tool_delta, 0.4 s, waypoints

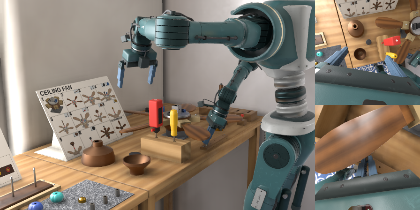R 195 544 1624, -42 91 -4, -10 0 100, 8. L -81 256 1425, -18 94 30, 86 0 51, 110. Base. Camera 1358, 0 23 97, 100 1 0

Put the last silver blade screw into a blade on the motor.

R499547405495497489492 L500500500500500500501 B500500500
